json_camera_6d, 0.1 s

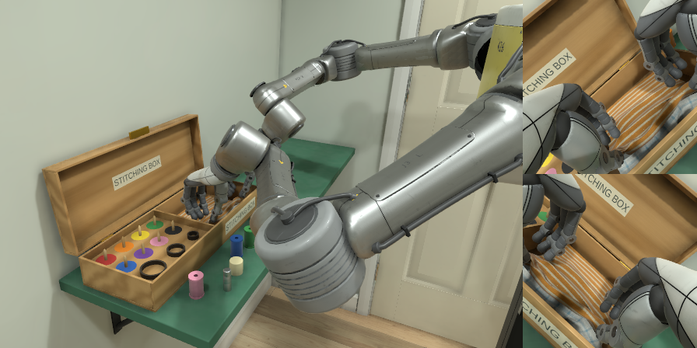R -66 46 1009, -8 92 39, -97 -17 20, 16, tips 16 35 134, 25 66 135, 6 66 135, -11 68 132. L -123 92 894, -5 90 43, 81 29 -51, 16, tips 16 -34 134, 25 -66 135, 6 -67 135, -12 -67 132. Base. Camera 498, 3 -92 -39
{"right": {"position": [-0.066, 0.046, 1.009], "rotation": [-0.245, 0.361, -0.900, -0.966, -0.167, 0.196], "gripper": 0.016, "thumb": [0.016, 0.035, 0.134], "index": [0.025, 0.066, 0.135], "middle": [0.006, 0.066, 0.135], "ring": [-0.011, 0.068, 0.132]}, "left": {"position": [-0.123, 0.092, 0.894], "rotation": [0.588, -0.322, 0.742, 0.807, 0.293, -0.513], "gripper": 0.016, "thumb": [0.016, -0.034, 0.134], "index": [0.025, -0.066, 0.135], "middle": [0.006, -0.067, 0.135], "ring": [-0.012, -0.067, 0.132]}, "base": [0.000, 0.000, 0.000]}

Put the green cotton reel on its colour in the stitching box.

{"right": {"position": [-0.059, 0.037, 1.003], "rotation": [-0.246, 0.360, -0.900, -0.969, -0.116, 0.218], "gripper": 0.016, "thumb": [0.016, 0.034, 0.134], "index": [0.024, 0.066, 0.135], "middle": [0.006, 0.066, 0.135], "ring": [-0.011, 0.068, 0.132]}, "left": {"position": [-0.116, 0.085, 0.888], "rotation": [0.590, -0.323, 0.739, 0.807, 0.246, -0.537], "gripper": 0.016, "thumb": [0.016, -0.034, 0.134], "index": [0.025, -0.066, 0.135], "middle": [0.006, -0.067, 0.135], "ring": [-0.012, -0.068, 0.132]}, "base": [0.000, 0.000, 0.000]}
